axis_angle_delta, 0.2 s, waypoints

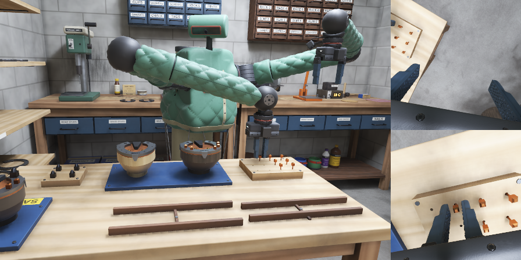R 701 -113 871, 0 0 -100, 28 96 0, 20. L 734 149 1141, 0 0 -100, 0 100 0, 110. Base. Camera 1479 -758 1198, -87 42 -24, 43 90 2

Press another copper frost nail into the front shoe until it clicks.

right position: 0.0 0.0 0.0; gripper: 0.0
left position: 0.0 0.0 0.0
base: 0.0 0.0 0.0
